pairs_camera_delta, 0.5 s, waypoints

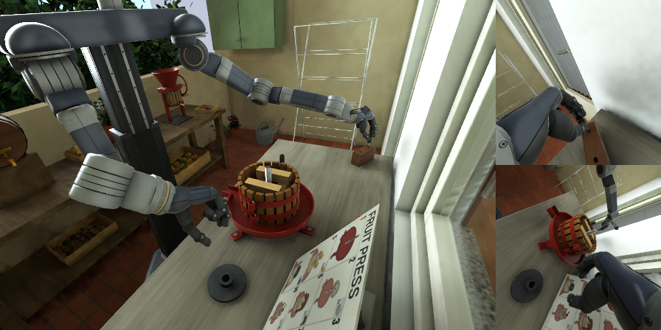R -72 139 492, 46 83 31, 49 -53 69, 39, tips 15 20 124, 24 74 125, 7 74 125, -10 40 66, -21 39 59. L 508 -123 963, 48 77 41, -74 61 -29, 11, tips 15 -32 125, 24 -57 126, 6 -60 125, -10 -41 65, -21 -39 59. Base. Camera 563, -8 -85 -53

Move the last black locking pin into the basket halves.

R: position x=+0 y=+0 z=+0 grip=+1 thumb thumb_x=+0 thumb_y=+0 thumb_z=+0 index index_x=+0 index_y=+0 index_z=+0 middle middle_x=-1 middle_y=+0 middle_z=+0 ring ring_x=+0 ring_y=+0 ring_z=+0 little little_x=+0 little_y=+0 little_z=+0 | L: position x=+0 y=+0 z=+0 grip=-11 thumb thumb_x=+2 thumb_y=-18 thumb_z=-6 index index_x=-2 index_y=+9 index_z=-3 middle middle_x=+0 middle_y=+8 middle_z=-3 ring ring_x=+0 ring_y=+0 ring_z=-3 little little_x=+1 little_y=-1 little_z=-3
